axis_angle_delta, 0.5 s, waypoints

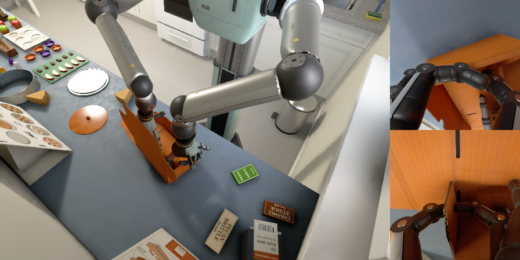R 524 -85 885, 15 -12 -98, 18 98 -9, 0, tips 0 -11 128, 23 83 142, 0 5 129, -23 77 145. L 521 143 930, -1 -1 -100, 79 -61 0, 80, tips 0 50 144, 23 22 98, 0 -48 147, -23 -103 129. Base. Camera 818 382 1672, -48 -32 -81, -59 81 3

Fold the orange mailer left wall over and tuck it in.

right position: -0.3 -0.3 -1.3; rotation: -0.98 0.17 -0.07 3.8; thumb: 0.0 1.8 -1.3; index: 0.0 -0.5 0.3; middle: 0.0 -2.8 -2.3; ring: 0.0 0.1 0.0
left position: -0.5 0.4 0.3; rotation: -0.58 -0.81 0.02 9.7; gripper: 7.6; thumb: 0.0 -0.2 0.1; index: 0.0 0.0 0.0; middle: 0.0 0.1 0.0; ring: 0.0 0.0 0.0
base: 0.0 0.0 0.0
